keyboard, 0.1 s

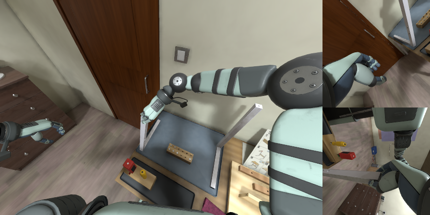R -66 374 278, -53 81 26, -46 -2 -89, 8, tips 12 28 103, 13 59 105, 5 38 53, -8 36 47. L -437 414 209, 0 100 2, -43 1 -90, 30, tips 12 -18 105, 18 -61 106, 3 -60 106, -10 -62 103. Base. Head 6 48. Camera 820, 0 74 67, 100 0 0

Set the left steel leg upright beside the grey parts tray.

R> a11 r4 w11 j2 x8 L> x1
